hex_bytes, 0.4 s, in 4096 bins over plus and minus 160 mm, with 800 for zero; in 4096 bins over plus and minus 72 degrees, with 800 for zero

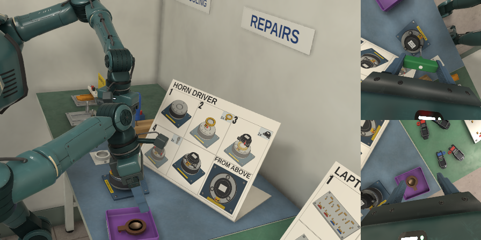R -38 560 768, 34 94 -1, 10 -4 -99, 80. L -138 529 1038, 0 100 0, -91 0 41, 75. Base. Camera 707, 4 42 91, 100 -9 0

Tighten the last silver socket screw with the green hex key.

8008008008008008004587F980182D7FF8017F4676800800800
